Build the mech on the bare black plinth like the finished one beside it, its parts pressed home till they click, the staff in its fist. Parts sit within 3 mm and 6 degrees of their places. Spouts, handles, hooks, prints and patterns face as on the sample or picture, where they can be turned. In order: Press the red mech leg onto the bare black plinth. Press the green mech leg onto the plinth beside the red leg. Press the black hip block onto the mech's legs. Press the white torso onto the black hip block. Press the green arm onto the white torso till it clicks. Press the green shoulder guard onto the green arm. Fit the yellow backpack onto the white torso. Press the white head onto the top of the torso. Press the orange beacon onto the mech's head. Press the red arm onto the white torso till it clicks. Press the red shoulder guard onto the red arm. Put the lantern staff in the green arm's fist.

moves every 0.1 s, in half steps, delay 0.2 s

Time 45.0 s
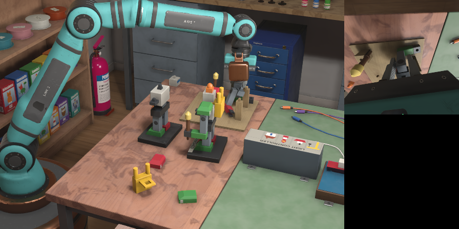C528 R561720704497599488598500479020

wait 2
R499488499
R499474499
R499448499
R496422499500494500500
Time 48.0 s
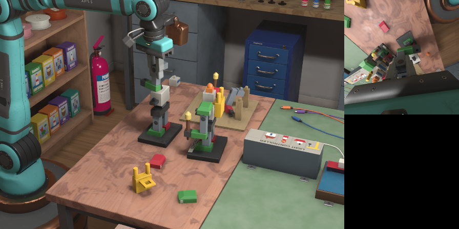C528 R485676626505599510418499557019

R488588516500470497500
R500580527500480497500
R504558525
R506538521
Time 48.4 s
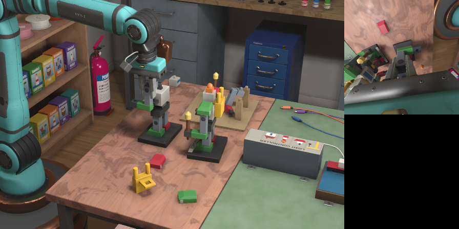C528 R483691628505599511409500542019

R502520513501498499500
R499510507
R497506503500500500500
hold
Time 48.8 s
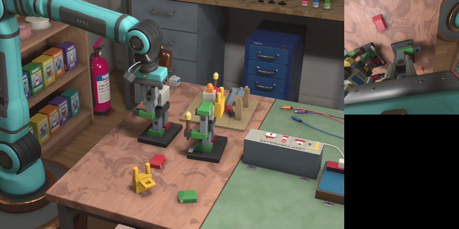C528 R484697630505599511408500540019

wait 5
R497498503
hold
hold
R497496503
hold
hold
R499498504
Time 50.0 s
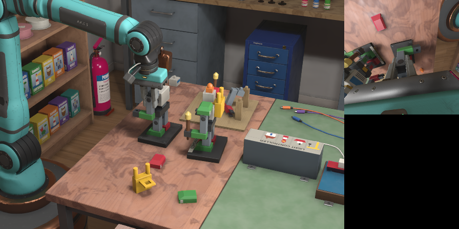C528 R483697631505599511408500540019

R500502506
R500508506
R499514504
R500516503
R499514501
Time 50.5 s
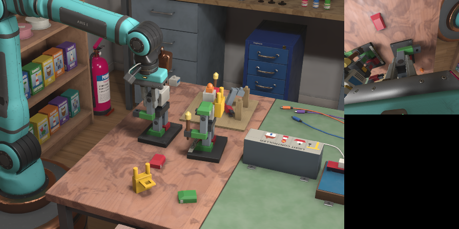C528 R484698631505599511408500540019

R499512501
R497508503
R497506503
hold
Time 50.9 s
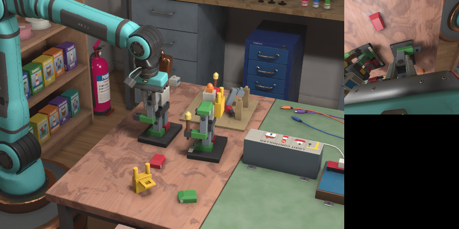C528 R484701631505599511409500540019

hold
R499502501500500500500
R499498501
hold
R497498503500500500510
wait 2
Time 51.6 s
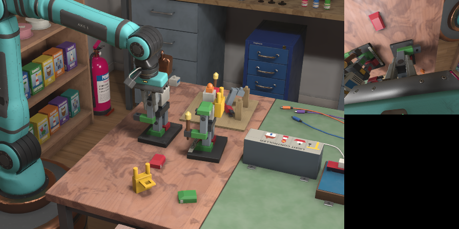C528 R484701631505599512409500540020

R497496500
R499494501
R501486508
R504476517
R509456526
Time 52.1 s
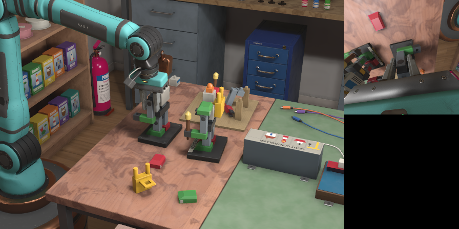C528 R484701632505599512409500540029

R512444535
R513446533
R509460526
R504476514
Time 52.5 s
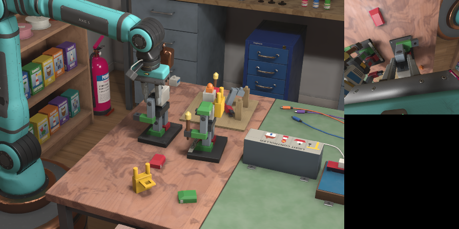C528 R486693636505599512409500540029

R501488508500500500484
hold
hold
hold
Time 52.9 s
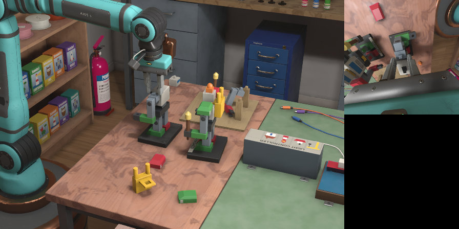C528 R487689638505599511409500540013

R497498503
R497502503
R499508501
R499516501
R499520501
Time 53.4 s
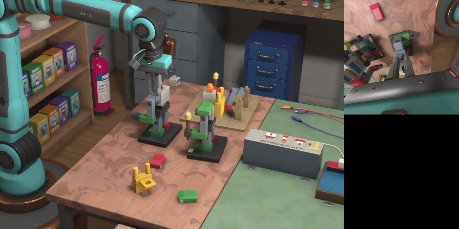C528 R487690639505599512409500540013

R499528504
R499538504500500500500
R499542504
R500544503
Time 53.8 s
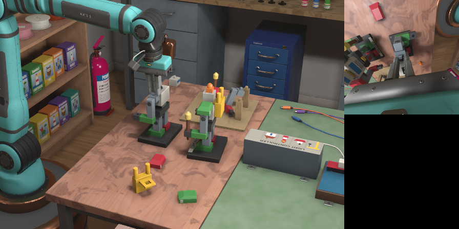C528 R487690639506599512409501541013

hold
hold
R500546503
R500548503
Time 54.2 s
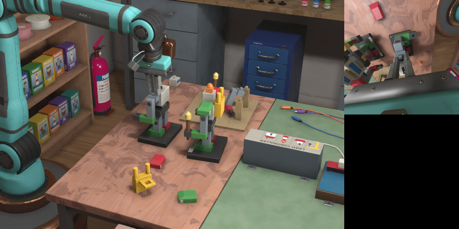C528 R487690639507599512409501541013

R500550503
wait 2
R499538504
R499526504499500501500
R497510503
R497498503499500499500
R497494500496500499500
R494494498492500501500
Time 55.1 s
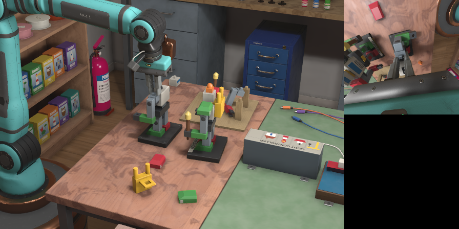C528 R487690639506599513409500541013

R493494493485500505500
R492494491482500508500
R494496492483502507500
R495496493488502505500
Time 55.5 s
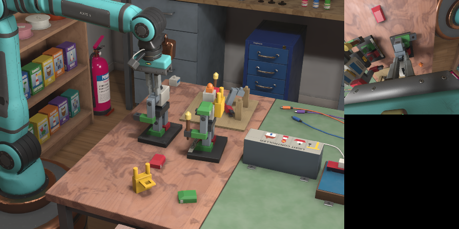C528 R486690637503600504409501540013

hold
hold
hold
hold
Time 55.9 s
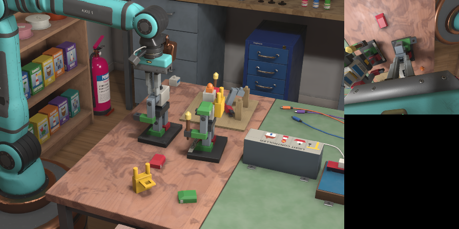C528 R486690636501600500409501541013

R497502500
R497508500
R499514501
R499516501
R499520501
R500526503
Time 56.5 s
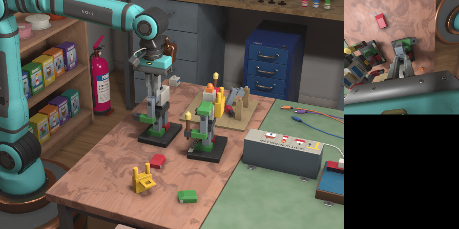C528 R486691636501600500409501541013

R500530503
R500532503
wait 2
R500524503
R499514501
R499504501
R497494503
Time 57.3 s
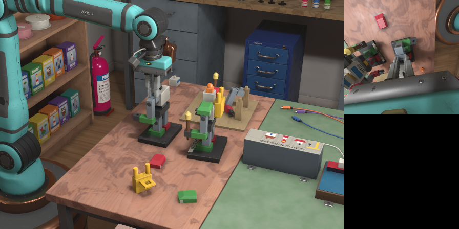C528 R486691636501600500409501541013

R496484502
R497476500
R502474486
R509480468499500499540
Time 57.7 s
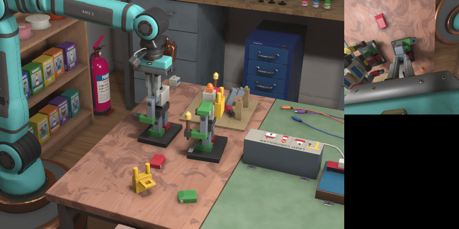C528 R486690636501600500409501541013

R520490441499500499540
R530502417500500500540
R539512393500500500525
R543518378
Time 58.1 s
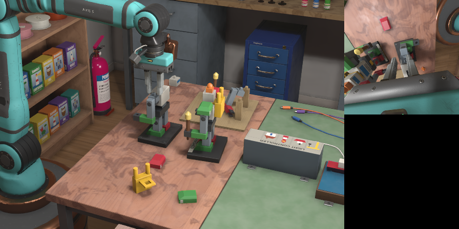C528 R488687629502600499409502541047

R546520370
R547522368
R547524368499506499500
R544528371499514499500
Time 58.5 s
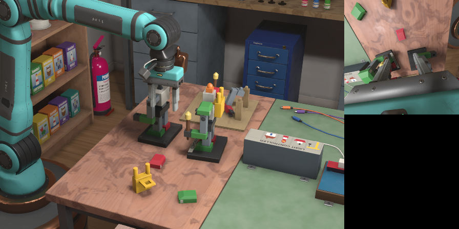C528 R497691606502600500409501541061

R542534380500538500500
R540540388499564501500
R537550397499584501500
R534560404499590501500
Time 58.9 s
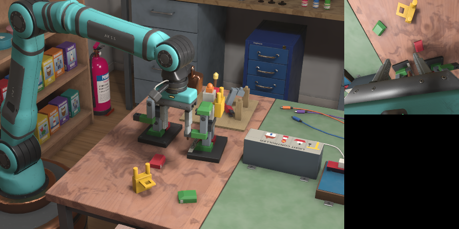C528 R505697583502600501416501554061

R527574418500590500500
R523584432500586500500
R517586454500574500500
R510580471500558500500
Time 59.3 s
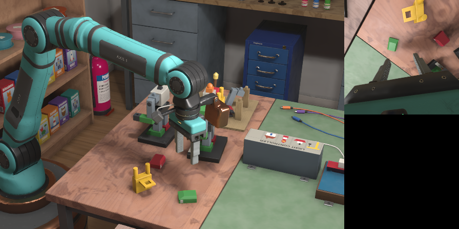C528 R512711564500600500464500593061

R503560487499536499500
R501538496499518499500
R500520500
R499508501
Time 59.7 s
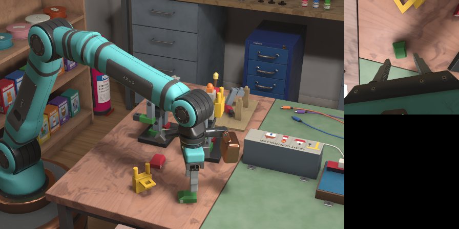C528 R513723559500600500491500600061

R499502501
hold
hold
R499504501
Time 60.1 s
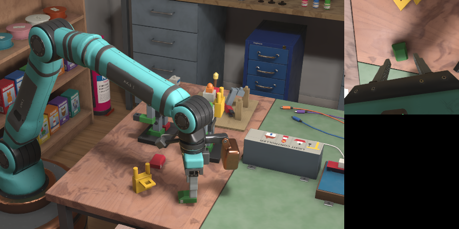C528 R513725559501600500492500600061

R496512502
R496524502
R497534500
R499532501
R499522501
